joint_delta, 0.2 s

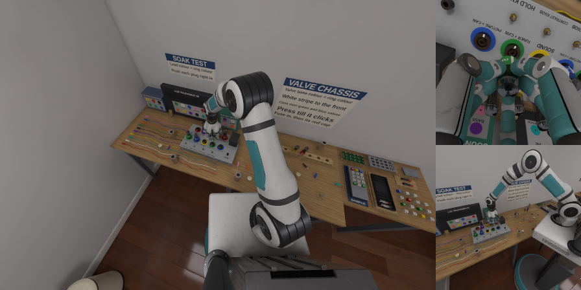R joints -22 44 95 -1 41 -13, 588 208 176, 0 -1 -100, 82 57 -1, 21, tips 0 -18 146, 17 -6 147, 11 15 146, -11 15 147, -18 -6 146. Torso joints 818. Base. Camera 13 187 951, 55 -1 -84, -2 -100 0

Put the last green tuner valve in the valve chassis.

R493509495504491499485t500514492i480506488m487485488r514483487l520505488
